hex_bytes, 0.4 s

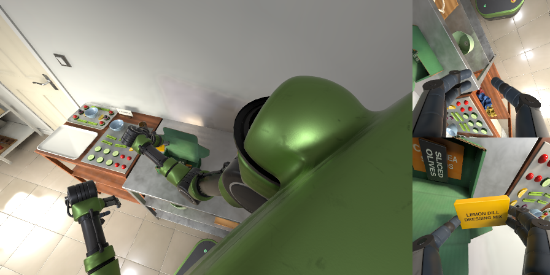R -272 767 544, -13 89 44, -99 -11 -7, 77, tips 0 -44 145, 12 50 147, -12 50 146. L -429 801 212, 18 95 25, -72 31 -62, 34, tips 0 26 145, 12 -25 147, -12 -25 147. Base. Head -50 52. Camera 1835, 0 79 61, 100 0 0

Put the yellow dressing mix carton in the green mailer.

A4C4439C08A0934A6281F800800800800800800800800800800800800800800800BA8800800800800800800800800800800800800800800
